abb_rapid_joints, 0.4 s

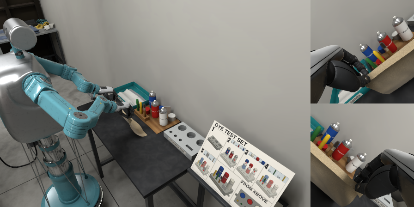R joints 43 80 -69 131 11 -54 81, 426 -328 188, 26 -1 -97, 97 -4 26, 0, tips 13 42 123, 21 55 126, 4 56 124. L joints 59 -7 -86 91 4 -97 85, 435 -125 188, 26 -1 -97, -96 5 -26, 0, tips 19 -49 122, 21 -64 124, 4 -49 125. Torso joints 439. Base. Camera -68 -1323 1038, 47 67 -57, 80 -60 -4
T_ROB_R: MoveAbsJ [42.7,80.0,-69.1,131.4,10.7,-53.8,81.3], vmax, fine, tool0;
T_ROB_R: g_MoveTo 0.0;
T_ROB_R: Set_thumb [12.7,42.5,123.0];
T_ROB_R: Set_index [20.5,54.8,126.0];
T_ROB_R: Set_middle [4.0,56.3,123.7];
T_ROB_L: MoveAbsJ [59.1,-7.0,-86.3,91.3,4.1,-96.5,85.2], vmax, fine, tool0;
T_ROB_L: g_MoveTo 0.0;
T_ROB_L: Set_thumb [18.7,-49.3,121.9];
T_ROB_L: Set_index [21.3,-63.7,124.0];
T_ROB_L: Set_middle [4.5,-48.5,124.9];
Set_torso [438.9];
Set_base [0.0,0.0,0.0];

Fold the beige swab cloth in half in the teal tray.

T_ROB_R: MoveAbsJ [48.0,79.2,-65.7,132.0,16.3,-56.2,77.2], vmax, fine, tool0;
T_ROB_R: Set_thumb [16.7,57.6,116.8];
T_ROB_R: Set_index [19.7,40.1,120.1];
T_ROB_R: Set_middle [4.1,54.5,122.9];
T_ROB_L: MoveAbsJ [67.9,-6.0,-87.1,92.6,9.4,-97.0,86.8], vmax, fine, tool0;
T_ROB_L: Set_thumb [16.9,-60.1,116.9];
T_ROB_L: Set_index [20.9,-60.0,122.6];
T_ROB_L: Set_middle [4.8,-43.2,122.1];
Set_base [0.2,0.0,0.0];
